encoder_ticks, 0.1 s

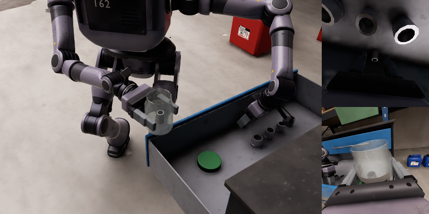R joints 44 -12 -59 70 -155 18 7, 508 253 211, 51 86 -8, 86 -51 0, 81. L joints 64 88 -92 86 -71 80 41, 273 510 41, -28 -32 -91, 76 -65 0, 50. Torso joints 196. Camera 1099 378 742, -75 -17 -64, -22 98 0
2554,1909,1377,2842,288,2248,2127,81,2774,3048,1000,3029,1243,2956,2516,50,196

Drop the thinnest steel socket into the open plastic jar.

2553,1909,1378,2842,288,2248,2127,72,2764,3046,994,3032,1244,2939,2516,10,196
